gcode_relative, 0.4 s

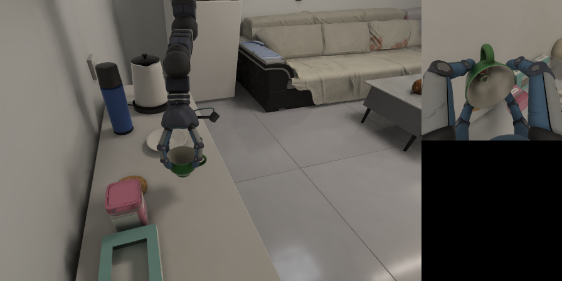R 189 -428 105, 23 -45 -86, -33 -87 36, 79, tips 0 -50 146, 47 -1 146, 0 44 146, -48 -1 146. Base. Camera 430 -811 522, -30 73 -61, 92 38 1

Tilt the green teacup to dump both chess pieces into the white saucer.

G91 G1 X0.0 Y0.0 Z0.0 A0.0 B0.0 C0.0 S64.2
M100 (base) -8.5 -2.9 0.8
